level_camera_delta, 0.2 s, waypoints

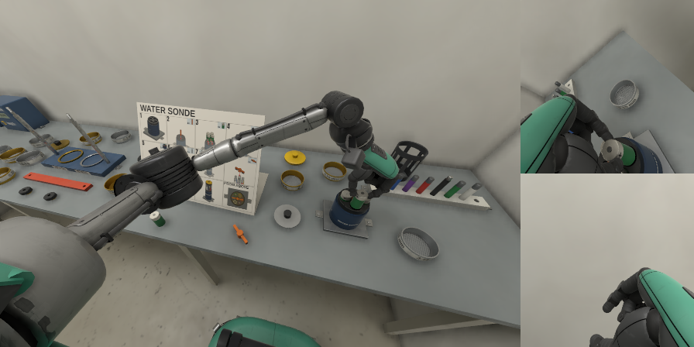R 187 -280 304, 13 82 56, 19 -57 80, 17, tips 15 24 124, 15 70 126, 6 43 74, -10 40 66, -22 39 60. L 234 338 262, 1 100 2, -97 0 23, 11, tips 15 -28 124, 16 -63 125, 6 -45 62, -10 -44 55, -22 -42 51. Base. Head 13 38. Camera 491, -2 71 70, 100 3 0

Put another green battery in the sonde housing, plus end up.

R500500500500500500501t500500500i500500500m500500500r500500500l500500500 L501506500500500500489t502484495i503516494m500500500r500501500l500500500 B500500500
